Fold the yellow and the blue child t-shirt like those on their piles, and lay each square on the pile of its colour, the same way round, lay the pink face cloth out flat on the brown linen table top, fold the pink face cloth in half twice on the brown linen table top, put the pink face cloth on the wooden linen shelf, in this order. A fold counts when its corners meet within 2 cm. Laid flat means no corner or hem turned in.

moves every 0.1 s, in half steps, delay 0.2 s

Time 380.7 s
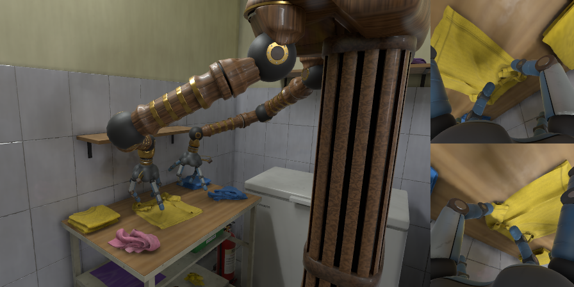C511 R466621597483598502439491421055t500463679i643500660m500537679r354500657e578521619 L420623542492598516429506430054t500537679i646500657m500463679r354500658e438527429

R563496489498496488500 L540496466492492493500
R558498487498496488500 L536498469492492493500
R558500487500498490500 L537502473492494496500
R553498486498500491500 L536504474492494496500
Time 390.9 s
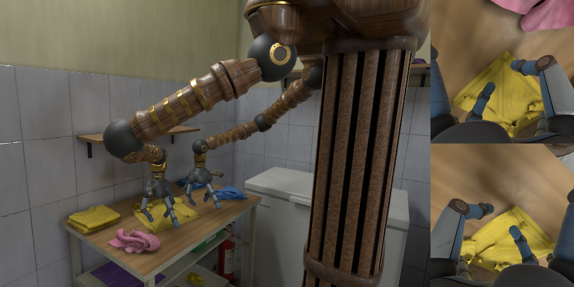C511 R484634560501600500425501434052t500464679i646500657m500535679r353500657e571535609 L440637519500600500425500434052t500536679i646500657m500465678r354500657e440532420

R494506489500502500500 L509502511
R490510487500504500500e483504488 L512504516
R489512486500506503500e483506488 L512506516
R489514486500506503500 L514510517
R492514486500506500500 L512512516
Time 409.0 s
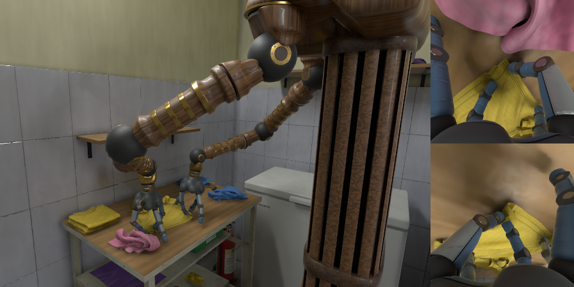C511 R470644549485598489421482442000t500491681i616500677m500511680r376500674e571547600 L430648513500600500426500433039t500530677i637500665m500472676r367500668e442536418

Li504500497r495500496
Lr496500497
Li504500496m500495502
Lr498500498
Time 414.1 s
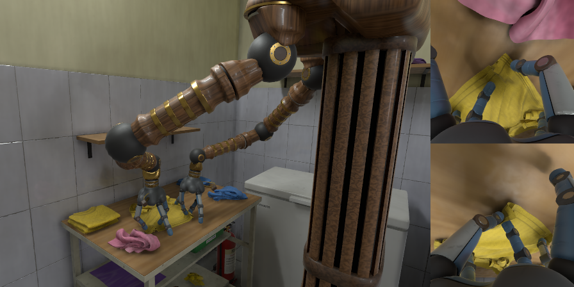C511 R470644549485598489421482442000t500491681i616500677m500510680r376500674e571547600 L433644516500600500426500433052t500536679i646500658m500465679r354500657e442535419

L499492496
L500494497
L500496497
L502496499
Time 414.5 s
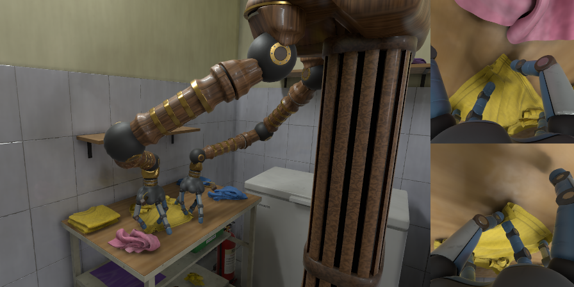C511 R470644548485598489421482442000t500491681i616500677m500510680r376500674e571547600 L432643515500600500426500433052t500536679i646500658m500465679r354500657e441534418

hold
hold
hold
L506500501
L508502501
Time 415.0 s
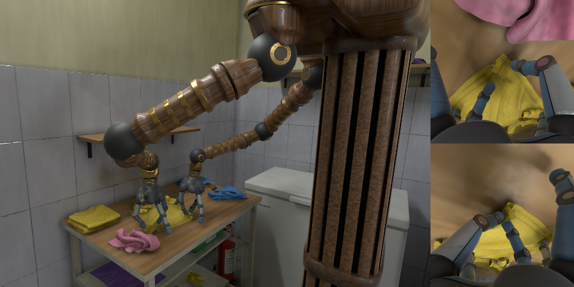C511 R470644549485598489421482442000t500491681i616500677m500510680r376500674e571547600 L432643515500600500426500433052t500536679i646500658m500465679r354500657e441534418

L511504501501498502500
L511504501
L510506500
L508506501500498500500
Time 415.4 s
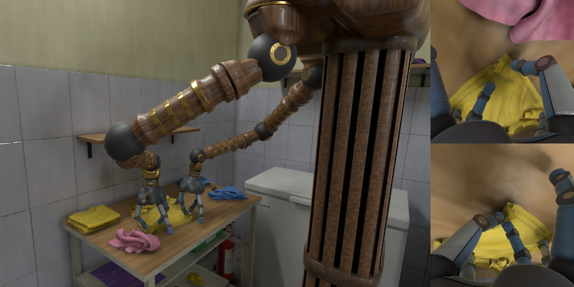C511 R470644549485598489421482442000t500491681i616500677m500510680r376500674e571547600 L434644515500600500427500432052t500536679i646500658m500464679r354500657e442535418

L507508499500496500500
L506508501
L504508499
L504508499
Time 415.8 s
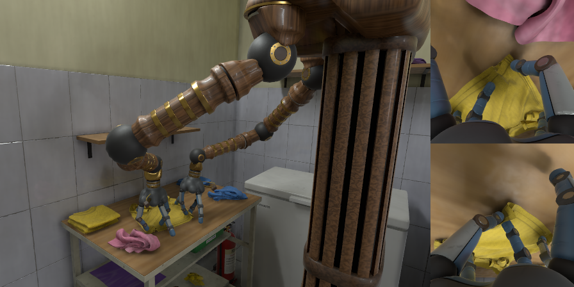C511 R470644549485598489421482442000t500491681i616500677m500510680r376500674e571547600 L435646516500600500428500431052t500536679i646500658m500464679r354500657e443536419

L503506500
L503504500
L502502499
hold
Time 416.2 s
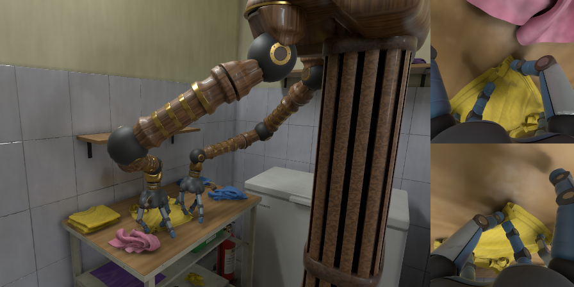C511 R470644549485598489421482442000t500491681i616500677m500510680r376500674e571547600 L435647516500600500428500431052t500536679i646500658m500465679r354500657e443537419

hold
L503500500t500495500m500505500
L504500502
L505500503t500495500m500505500
L507500502t500495500m500505500
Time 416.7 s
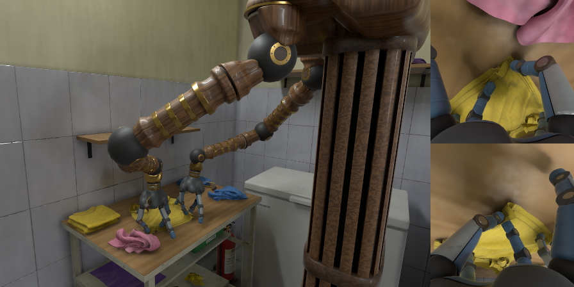C511 R470644549485598489421482442000t500491681i616500677m500510680r376500674e571547600 L435648516500600500428500431045t500532679i646500658m500468679r354500657e443537419

L507498502t500495500m500505500
Lt500495500m500505500
L505500503t500495500m500505500
L505500503t500495500m500505500
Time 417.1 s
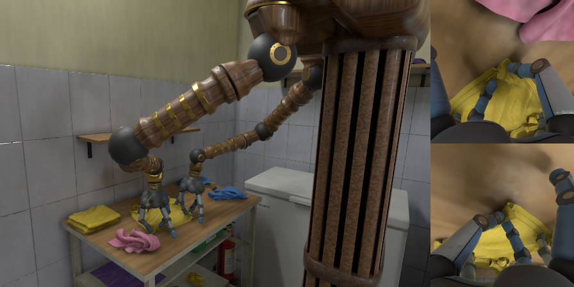C511 R470644549485598489421482442000t500491681i616500677m500510680r376500674e571547600 L436647516500600500428500431034t500526679i646500658m500473679r354500657e443537420

L505500503t500495500m500505500
L504500502t500495500m500505500
L504500502t500495500m500505500
L504500502t500495500m500505500
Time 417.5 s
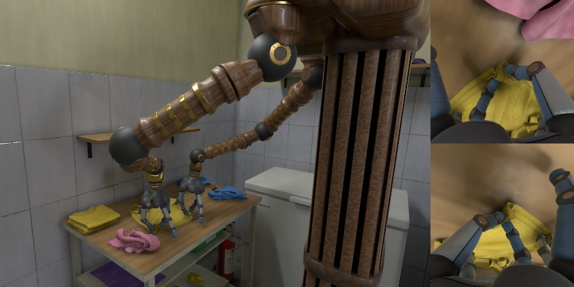C511 R470644549485598489421482442000t500491681i616500677m500510680r376500674e571547600 L437648517500600500428500431022t500520679i646500658m500479679r354500657e443537421

L505500503t500495500m500505500
Lt500495500m500505500
L504500502t500495500m500505500
L504500502t500495500m500505500
